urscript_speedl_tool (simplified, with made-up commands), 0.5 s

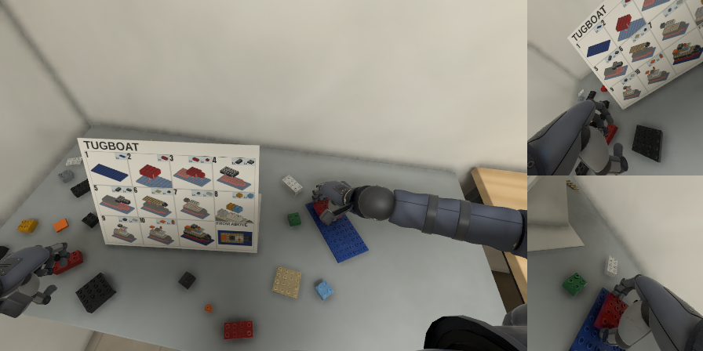R 177 634 362, -2 100 2, -38 -3 93, 58, tips 15 9 124, 24 82 125, 6 82 125, -10 42 56, -22 42 51. L -435 555 149, 0 100 0, 4 0 -100, 22, tips 17 -21 107, 17 -73 107, 6 -44 74, -10 -40 66, -22 -39 59. Base. Camera 666, 0 79 61, 100 0 0

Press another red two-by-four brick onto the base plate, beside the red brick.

right: speedl(in_tool([0.000, 0.007, 0.001, 0.00, 0.00, 0.00]), a=5)
right: rq_move(140)
right: set_thumb([0.000, 0.000, 0.000])
right: set_index([0.000, 0.000, 0.000])
right: set_middle([0.000, 0.000, 0.000])
right: set_ring([0.000, 0.000, 0.000])
right: set_little([0.000, 0.000, 0.000])
left: speedl(in_tool([0.000, 0.000, 0.000, 0.00, 0.00, 0.00]), a=5)
left: rq_move(197)
left: set_thumb([0.000, 0.000, 0.000])
left: set_index([0.000, 0.000, 0.000])
left: set_middle([0.000, 0.000, 0.000])
left: set_ring([0.000, 0.000, 0.000])
left: set_little([0.000, 0.000, 0.000])
set_base([0.000, 0.000, 0.000])
